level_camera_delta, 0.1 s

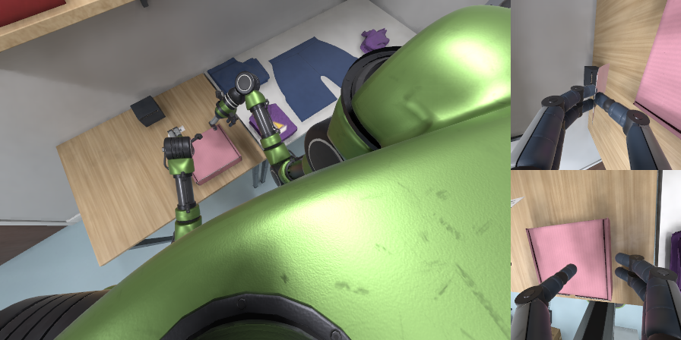R -148 668 434, -29 96 1, 80 24 54, 55, tips 0 -36 145, 12 36 147, -12 35 147. L -338 649 377, -51 42 75, 24 91 -35, 0, tips 0 5 145, 12 -7 146, -12 -7 146. Base. Camera 1629, 0 95 31, 100 0 0

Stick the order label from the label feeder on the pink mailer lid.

R500500500500500500501t500500500i500500500m500500500 L529505485500500500500t500489495i500509496m500510495 B500500500
